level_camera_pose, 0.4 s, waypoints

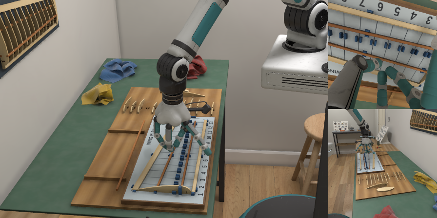R -12 747 1219, -5 100 2, -76 -2 -64, 12, tips 0 -14 146, 113 -37 129, 8 12 146, -9 11 147, -111 -36 131. Base. Camera 840, -2 46 89, 100 5 0
R497687555495600502424498436012t500500500i500500500m500500500r500500500l500500500 B500500500

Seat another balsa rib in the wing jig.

R498687579498600504403499474012i499500501r499501500l498499498
